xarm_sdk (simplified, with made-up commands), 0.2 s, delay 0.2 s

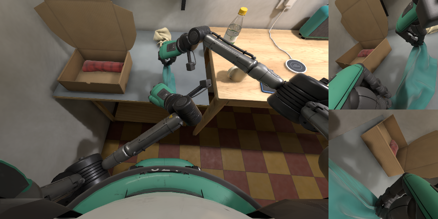R 609 -13 98, 37 0 -93, 7 100 3, 0, tips 15 40 124, 21 51 126, 4 52 125, -12 47 121, -28 49 110. L 412 3 98, 31 1 -95, -68 -70 -23, 0, tips 15 -37 125, 21 -50 126, 3 -48 125, -13 -47 122, -27 -49 109. Base. Head 0 55. Camera 129 0 542, 45 0 -89, 0 -100 0
right.set_servo_cartesian([609.1, -12.7, 98.1, 178.4, 21.7, 175.6])
right.set_gripper_position(0)
right.move_thumb(14.9, 40.1, 124.4)
right.move_index(21.4, 51.1, 125.9)
right.move_middle(3.6, 52.2, 125.2)
right.move_ring(-12.5, 46.7, 121.4)
right.move_little(-28.1, 48.9, 109.5)
left.set_servo_cartesian([412.3, 3.4, 98.4, -166.5, -12.4, -47.0])
left.set_gripper_position(0)
left.move_thumb(14.9, -37.3, 125.2)
left.move_index(21.0, -50.3, 125.6)
left.move_middle(3.1, -47.8, 125.1)
left.move_ring(-12.8, -47.2, 121.9)
left.move_little(-27.2, -49.3, 109.5)
base.move(0.0, 0.0, 0.0)
head.move(0.1, 55.0)

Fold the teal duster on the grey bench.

right.set_servo_cartesian([611.2, 6.2, 82.1, 178.3, 21.9, 175.6])
right.move_thumb(19.0, 69.1, 110.4)
right.move_index(19.3, 32.9, 117.5)
right.move_middle(4.4, 45.2, 121.7)
right.move_ring(-12.4, 47.4, 121.1)
right.move_little(-28.0, 48.9, 109.5)
left.set_servo_cartesian([413.3, 22.0, 82.0, -166.4, -12.4, -47.0])
left.move_thumb(19.1, -69.5, 110.4)
left.move_index(18.7, -32.6, 117.9)
left.move_middle(4.8, -41.0, 121.3)
left.move_ring(-12.8, -47.5, 121.9)
left.move_little(-27.3, -49.5, 109.5)
